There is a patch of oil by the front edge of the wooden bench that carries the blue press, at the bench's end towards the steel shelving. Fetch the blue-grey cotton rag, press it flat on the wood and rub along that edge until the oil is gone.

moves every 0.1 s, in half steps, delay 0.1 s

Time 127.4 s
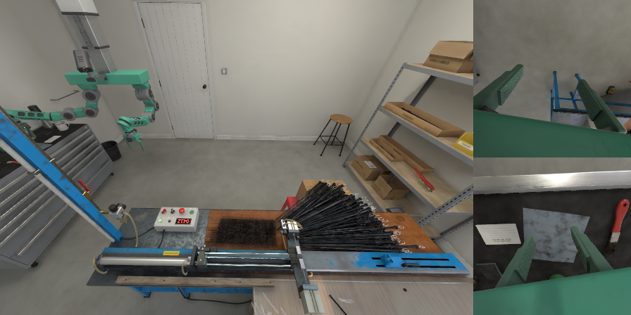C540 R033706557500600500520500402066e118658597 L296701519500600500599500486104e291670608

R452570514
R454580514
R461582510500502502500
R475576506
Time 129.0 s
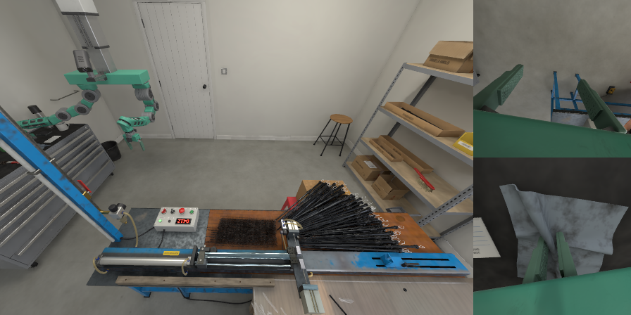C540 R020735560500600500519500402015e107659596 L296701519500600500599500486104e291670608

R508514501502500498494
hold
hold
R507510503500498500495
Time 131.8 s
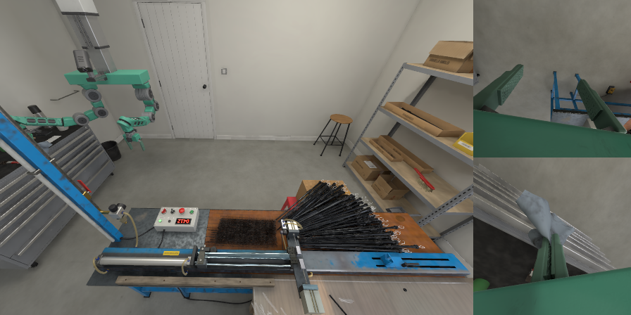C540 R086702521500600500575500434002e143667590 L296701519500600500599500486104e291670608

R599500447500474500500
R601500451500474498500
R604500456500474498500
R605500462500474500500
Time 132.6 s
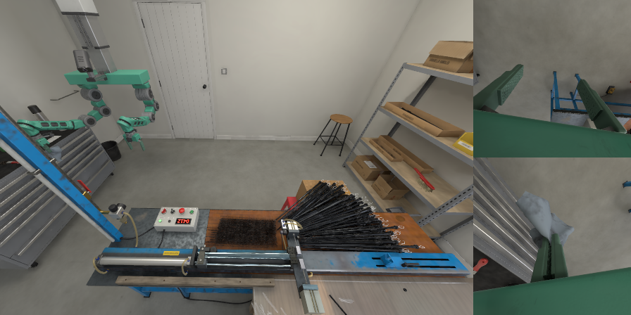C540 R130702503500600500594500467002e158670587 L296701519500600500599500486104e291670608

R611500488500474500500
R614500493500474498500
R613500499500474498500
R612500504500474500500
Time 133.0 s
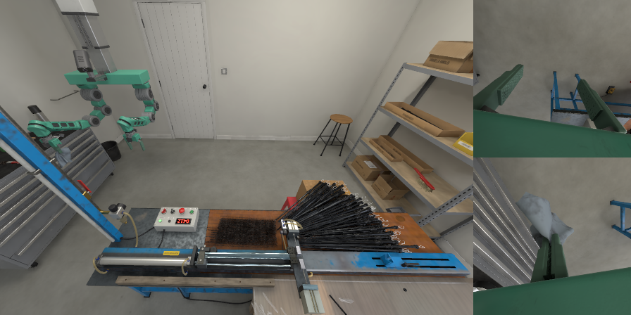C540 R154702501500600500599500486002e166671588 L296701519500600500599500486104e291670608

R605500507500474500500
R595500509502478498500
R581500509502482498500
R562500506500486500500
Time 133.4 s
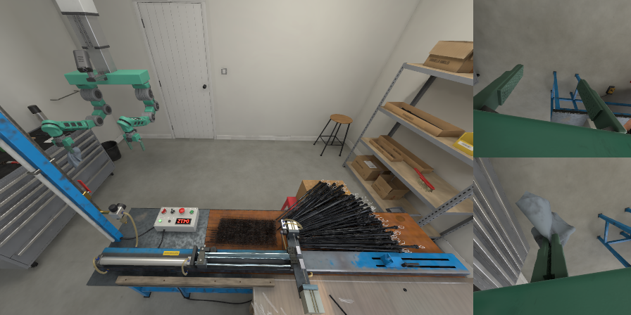C540 R175702502500600500600500503002e172672591 L296701519500600500599500486104e291670608

R533500505500490500500
R511500502
hold
hold
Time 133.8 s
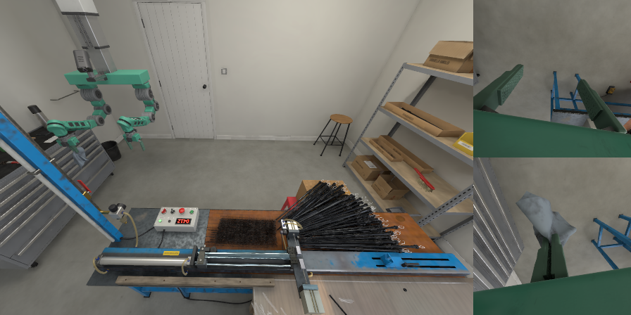C540 R181702503500600500600500509002e174672591 L296701519500600500599500486104e291670608

hold
hold
hold
hold
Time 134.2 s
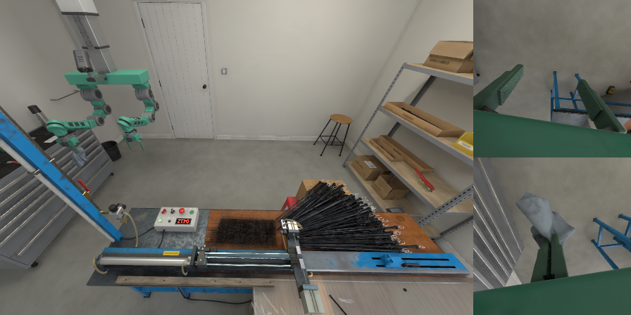C540 R181702503500600500600500509002e174672591 L296701519500600500599500486104e291670608

hold
hold
hold
B501503500
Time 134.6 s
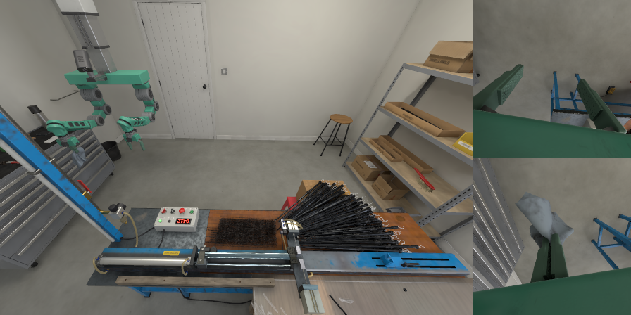C540 R181702503500600500600500509002e174672591 L296701519500600500599500486104e291670608

B502507500
B503512500
B504516501
B505519501
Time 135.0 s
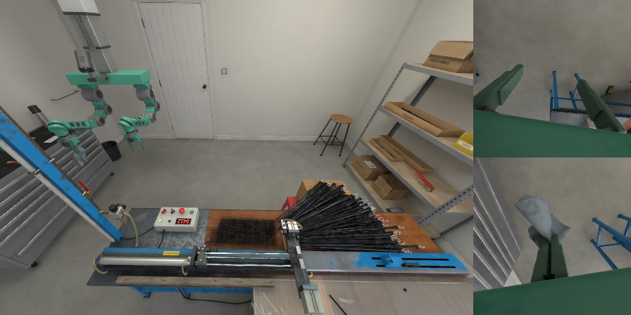C540 R185702502500600500600500509002e177672590 L300701518500600500599500486104e293670607

B506523501
B506526501
B507530501
B508534501
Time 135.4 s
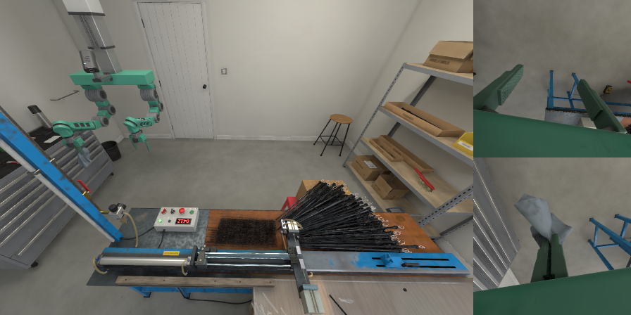C540 R198702500500600500600500509002e191672588 L313701516500600500599500486104e307670605

B510538502
B511540502
B511543502
B511547502
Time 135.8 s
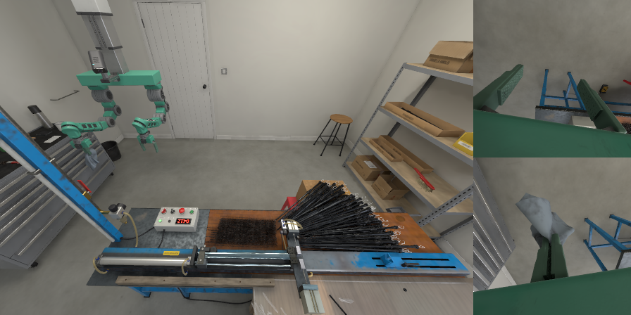C540 R214702496500600500600500509002e204672585 L329701513500600500599500486104e320670603

B512550502
B513553502
B514556502
B515558502
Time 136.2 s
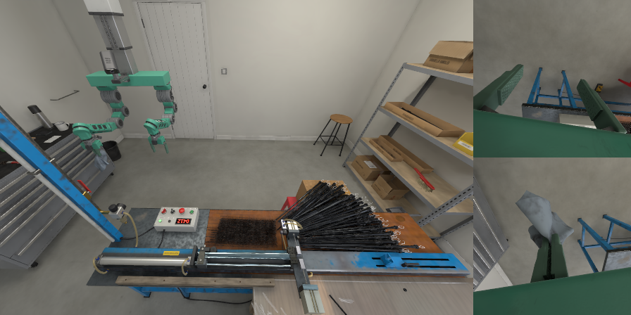C540 R237702492500600500599500510002e226672581 L352701510500600500599500487104e342670599

B515560503
B516562503
R500500500 B516565503
B517567503
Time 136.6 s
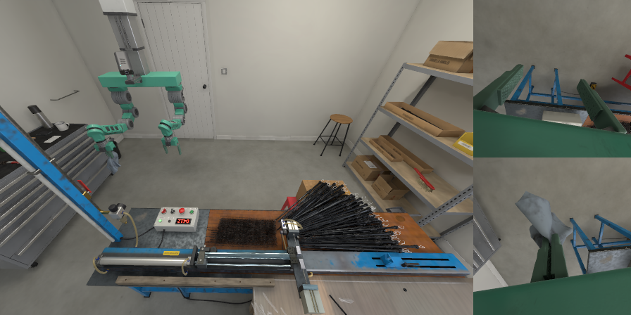C540 R265702487500600500599500511002e253672575 L380702506500600500599500488104e369670595

B517567503
B517568502
B517570502
B518571503
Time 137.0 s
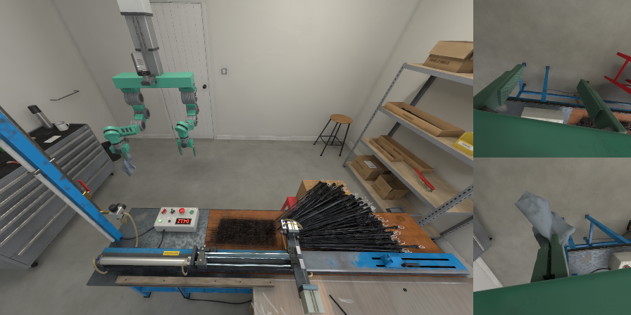C540 R297702481500600500599500512002e284672570 L411701501500600500599500489104e399670590

B518572504
B518572503
B518573503
B518573503
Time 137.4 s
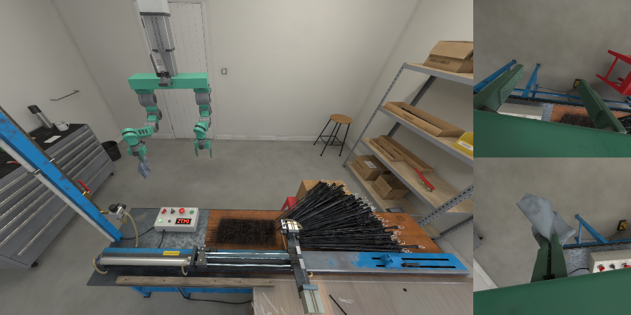C540 R335702475500600500599500513002e324672563 L449701496500600500599500490104e440670584

B518573503
B518572503
B518571503
B518571503
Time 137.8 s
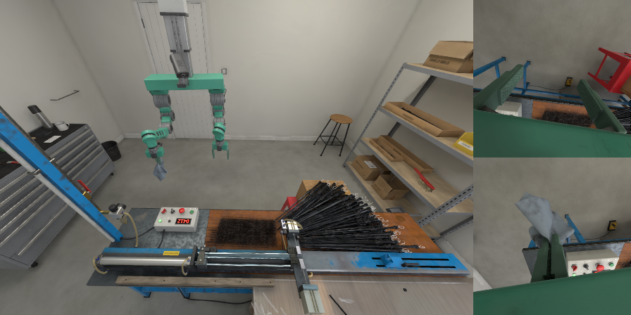C540 R365702470500600500599500514002e349672559 L479701492500600500600500491104e465670581

B518570503
B517569503
B517568503
B516566502
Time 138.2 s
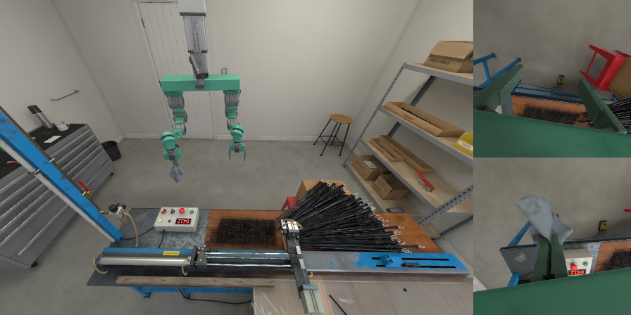C540 R397702465500600500599500514002e381672553 L511701488500600500600500491104e496670577

B516564502
B516562503
B515560503
B514557502
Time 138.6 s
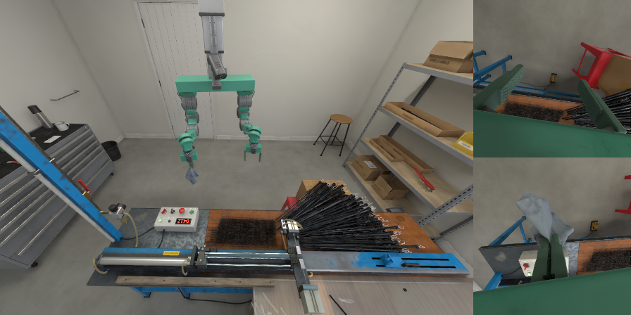C540 R427702461500600500599500515002e411672549 L541701485500600500600500492104e526670574

B514555502
B513553502
B512550502
B512547502
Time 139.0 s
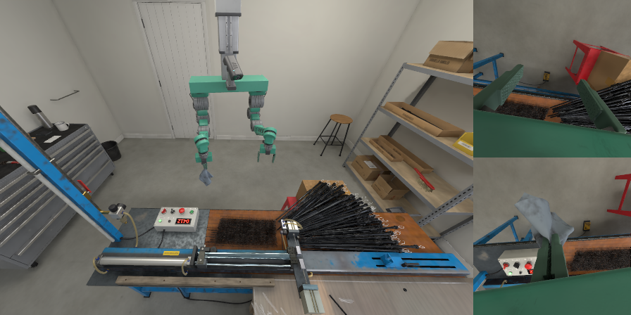C540 R452702458500600500599500516002e436672546 L566701482500600500600500493104e551670571

B511543502
B510539502
B509536502
B508534501
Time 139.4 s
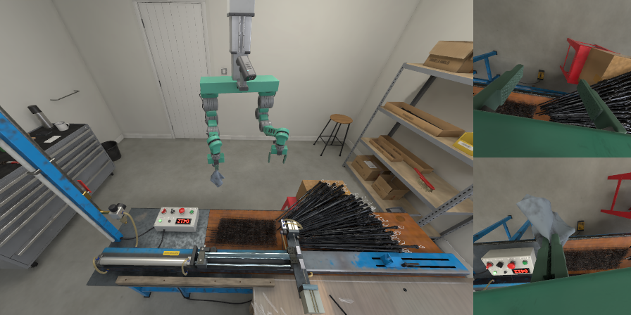C540 R474702455500600500599500517002e460672542 L587701481500600500600500494104e575670569

B507530501
B507526501
B506522501
B505518501
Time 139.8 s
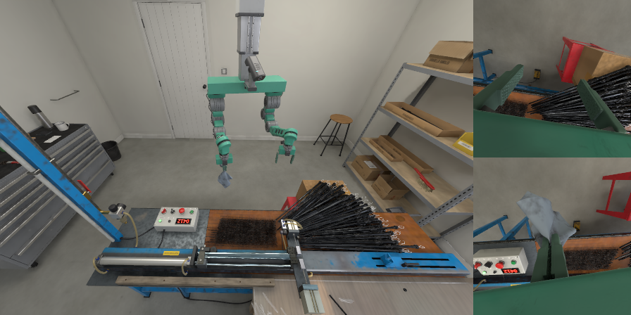C540 R486702454500600500599500517002e470672541 L599701480500600500600500494104e584670568

B504515501
B503511500
B501507500
hold
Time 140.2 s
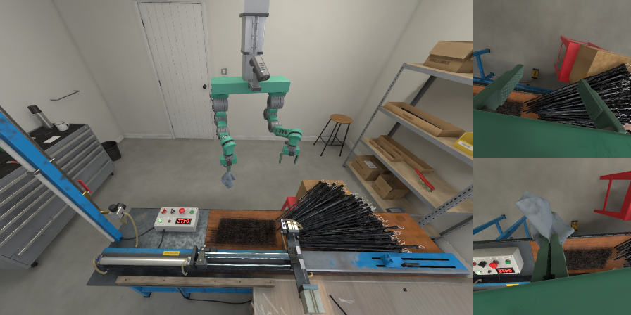C540 R492702453500600500599500517002e477672540 L605701479500600500600500494104e591670567

B501502500
B502505500
B503509501
B505513501
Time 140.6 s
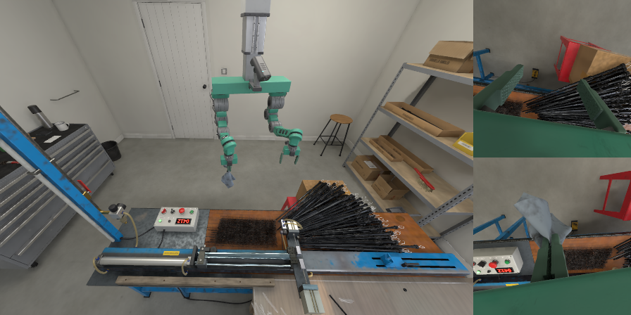C540 R493702453500600500599500517002e478672540 L606701479500600500600500494104e593670567

B506517501
B507521501
B508525501
B510529502
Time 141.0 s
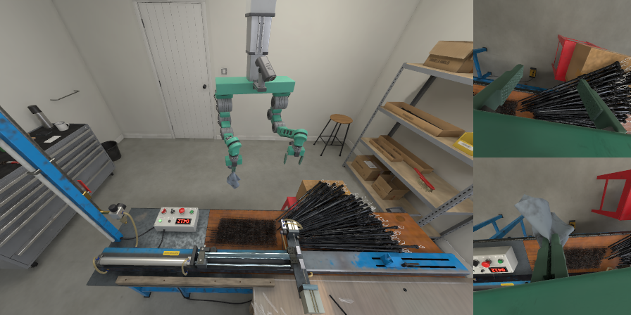C540 R504702451500600500598500517002e489672538 L617702477500600500600500494104e603670565

B511532502
B512536502
B513539502
B514542502
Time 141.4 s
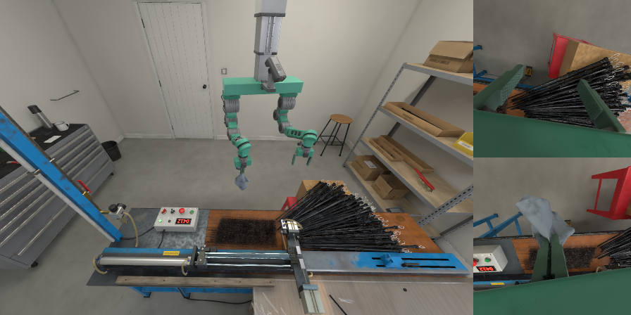C540 R518702448500600500598500518002e501672536 L631701475500600500600500495104e615670563

B516545503
B517548503
B518551503
B518554503
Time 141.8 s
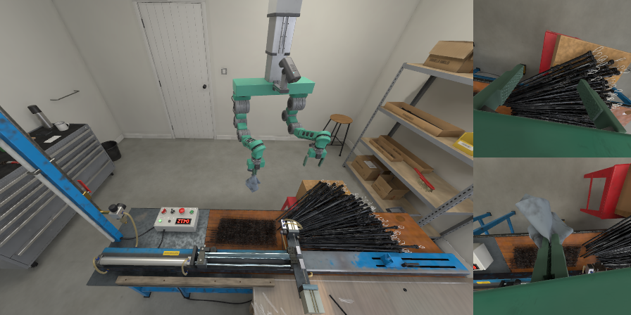C540 R540702444500600500598500519002e521672531 L653701472500600500600500496104e635670560

B519556503
B520559503
B521560503
B521563504
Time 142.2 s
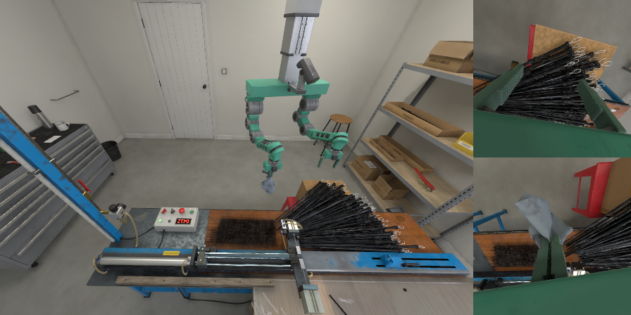C540 R568702439500600500598500520002e547672526 L680701468500600500600500497104e661670556

B522564504
B523566504
B523567504
B523569504
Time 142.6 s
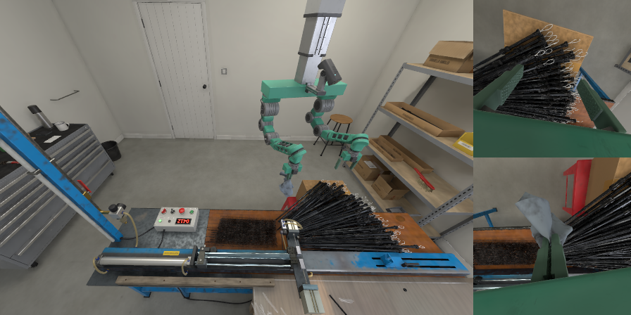C540 R599702434500600500598500521002e577672521 L711701464500600500600500498104e691670552

B523570504
B524570504
B524570504
B524570504
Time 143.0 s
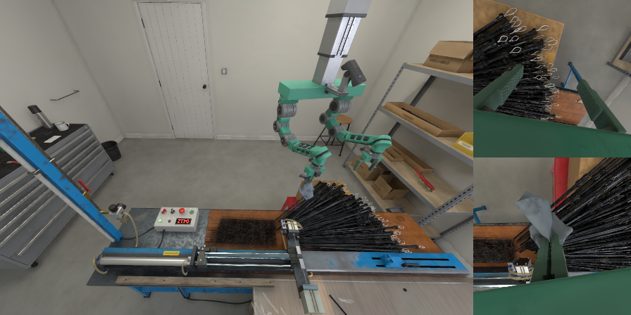C540 R633702429500600500598500522002e610672515 L745701460500600500600500499104e723670548

B524571504
B524571504
B524570504
B524569504
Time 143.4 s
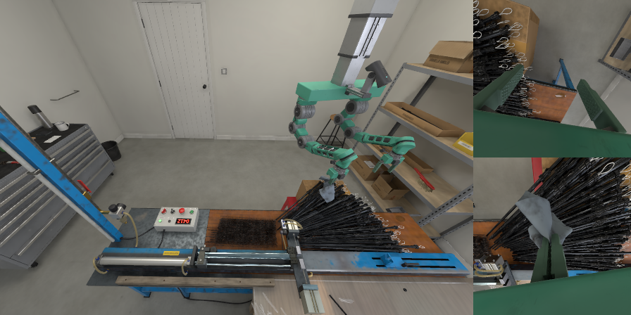C540 R667702424500600500597500523002e643672510 L779701457500600500600500500104e756670544

B524568503
B523568503
B522567504
B522566504
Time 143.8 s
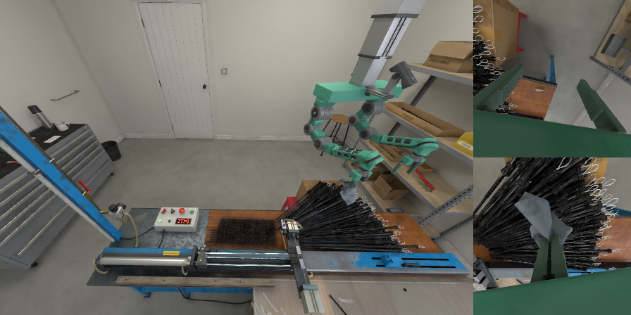C540 R700702419500600500597500524002e675672506 L811701453500600500600500501104e788670541

B522563504
B522562503
B520560503
B519557503
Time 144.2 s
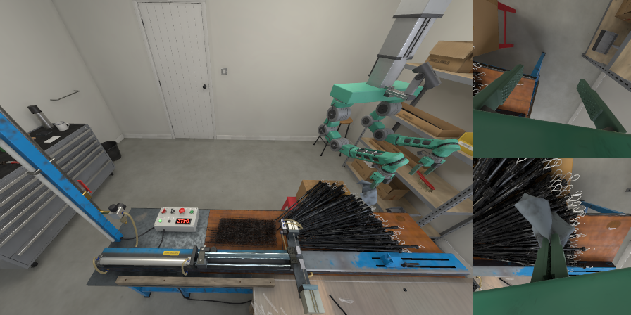C540 R731702416500600500597500525002e706672502 L842701451500600500600500503104e817670538

B519555504
B518553503
B517550503
B516547503
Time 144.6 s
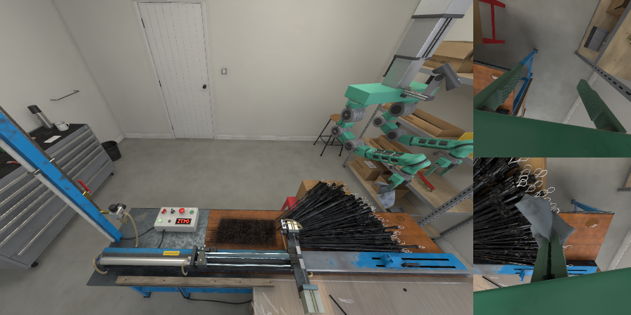C540 R761702413500600500596500526002e738672498 L871701449500600500600500504104e849670536

B515543502
B514541502
B513537502
B512534502
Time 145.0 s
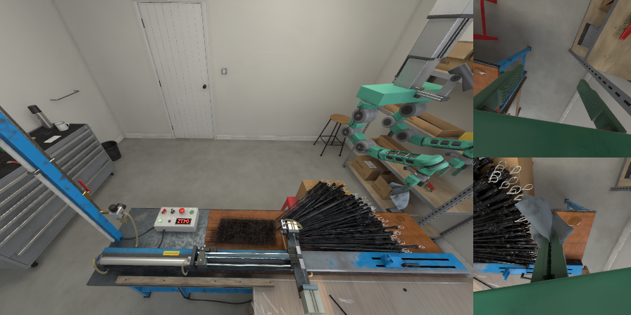C540 R781702411500600500596500527002e757672496 L890701448500600500600500504104e868670534

B510530502
B509527502
B508523501
B507519501
